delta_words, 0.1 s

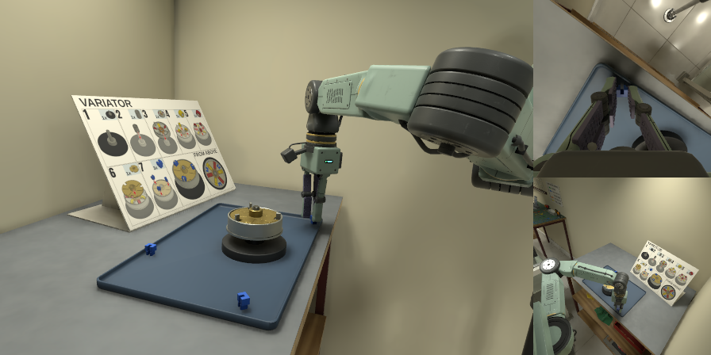R 118 231 715, 0 100 0, 31 0 -95, 16. Base. Camera 273, 1 22 98, 100 -5 0

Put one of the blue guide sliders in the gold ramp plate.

R left 12 up 33 near 8 ccw 10 close 6 B500500500
